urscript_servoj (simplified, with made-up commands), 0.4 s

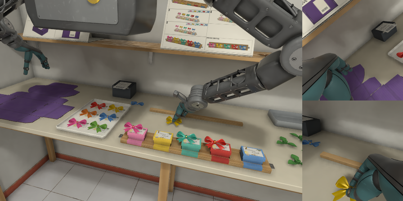R joints -5 66 -60 116 -22 -23 103, 281 -200 28, -5 40 -92, 99 11 0, 0, tips 17 41 124, 15 63 125, 7 45 63, -10 43 57. L joints -61 0 58 137 72 -63 -42, 144 475 207, 1 -1 -100, -100 2 -1, 96, tips 15 12 123, 21 -106 124, 4 -106 125, -13 -107 122. Torso joints 486. Base. Camera -491 -363 476, 85 32 -41, 37 -93 5
right: servoj([-0.0812, 1.1558, -1.0528, 2.0272, -0.3898, -0.4056, 1.8058])
right: rq_move(255)
right: set_thumb([0.017, 0.041, 0.124])
right: set_index([0.015, 0.063, 0.125])
right: set_middle([0.007, 0.045, 0.063])
right: set_ring([-0.010, 0.043, 0.057])
left: servoj([-1.0671, -0.0052, 1.0055, 2.3986, 1.2553, -1.0942, -0.7295])
left: rq_move(0)
left: set_thumb([0.015, 0.012, 0.123])
left: set_index([0.021, -0.106, 0.124])
left: set_middle([0.004, -0.106, 0.125])
left: set_ring([-0.013, -0.107, 0.122])
set_torso([0.486])
set_base([0.000, 0.000, 0.0000])

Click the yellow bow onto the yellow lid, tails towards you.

right: servoj([-0.0670, 1.1269, -1.0761, 1.9798, -0.4300, -0.3897, 1.8389])
right: set_thumb([0.018, 0.047, 0.122])
right: set_index([0.016, 0.056, 0.124])
left: servoj([-1.0681, -0.0048, 1.0082, 2.4005, 1.2572, -1.0956, -0.7280])
set_torso([0.485])
